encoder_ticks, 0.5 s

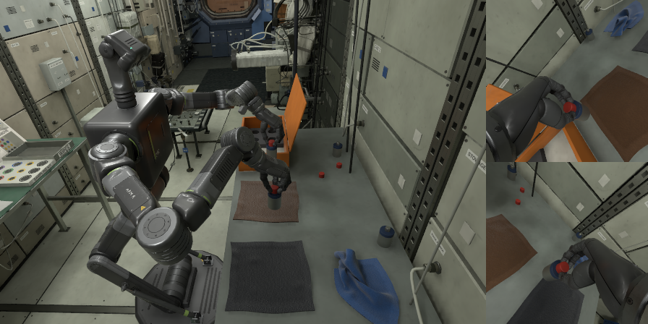R joints 81 49 -69 116 -119 81 -130, 484 -165 232, 0 1 -100, 97 24 0, 14, tips 16 32 124, 25 63 125, 6 58 125, -10 43 56, -22 42 51. L joints 69 44 -55 117 55 -89 46, 480 151 221, -1 1 -100, -97 25 1, 16, tips 15 -29 124, 24 -59 125, 6 -61 125, -10 -43 56, -22 -42 51. Torso joints 318. Base. Camera 475 -868 797, -10 83 -55, 99 7 -7
2974,2611,1266,3373,698,2971,574,14,16,32,124,25,63,125,6,58,125,-10,43,56,-22,42,51,2829,2552,1425,3382,2674,1031,2573,16,15,-29,124,24,-59,125,6,-61,125,-10,-43,56,-22,-42,51,318,0,0,2048

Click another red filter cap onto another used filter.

2976,2608,1266,3375,698,2975,576,0,20,50,118,22,47,119,6,57,124,-10,42,56,-21,41,52,2828,2556,1427,3384,2676,1032,2572,0,16,-50,118,22,-51,122,6,-49,120,-11,-44,56,-22,-42,51,319,-5,77,2048
